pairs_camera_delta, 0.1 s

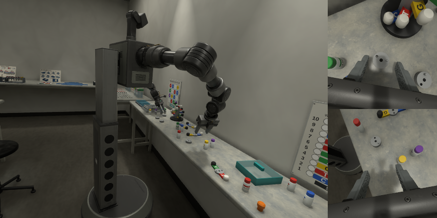R 223 132 954, -18 71 68, 97 3 23, 58. L -5 24 1671, 44 90 3, -34 20 -92, 58. Base. Camera 467, 9 -97 -24

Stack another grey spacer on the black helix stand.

L: position x=+3 y=+4 z=+0
